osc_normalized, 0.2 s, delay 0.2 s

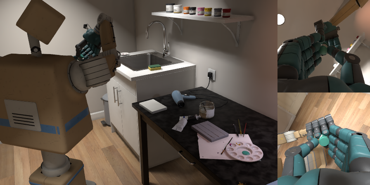R 611 171 1173, -11 63 -77, 92 -22 -32, 30, tips 0 -29 179, 43 27 184, 14 27 184, -14 27 184, -43 27 184. L 605 198 1136, 16 -55 82, 1 -83 -56, 16, tips 0 22 179, 43 -19 183, 14 -19 183, -14 -19 183, -43 -19 183. Camera -755 -709 1525, 87 33 -37, 33 -94 -5

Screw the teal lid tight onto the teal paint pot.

[-0.005, -0.008, -0.005, 0.053, -0.212, 0.258, 0.59, 0.000, -0.005, 0.007, 0.000, 0.000, 0.000, 0.000, 0.000, 0.000, 0.000, 0.000, 0.000, 0.000, 0.000, 0.000, 0.000, 0.000, 0.000, 0.000, 0.000, 0.000, 0.99, 0.000, 0.000, 0.000, 0.000, 0.000, 0.000, 0.000, 0.000, 0.000, 0.000, 0.000, 0.000, 0.000, 0.000, 0.000]
